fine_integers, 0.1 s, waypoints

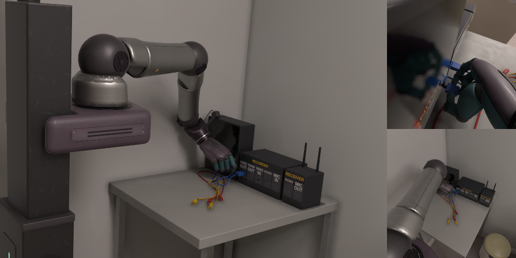R 663 208 30, 42 0 -91, 3 -100 1, 7, tips 17 32 107, 18 63 108, 6 45 62, -10 43 56, -22 42 51. Base. Camera -484 -1042 556, 60 77 -22, 79 -60 7
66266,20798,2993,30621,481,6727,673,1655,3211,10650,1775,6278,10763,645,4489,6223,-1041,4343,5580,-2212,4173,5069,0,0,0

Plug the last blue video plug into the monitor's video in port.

66490,20737,3046,30573,518,6978,0,2145,5557,9292,2310,4077,9275,643,4487,6232,-1050,4352,5563,-2165,4169,5086,34,37,-6
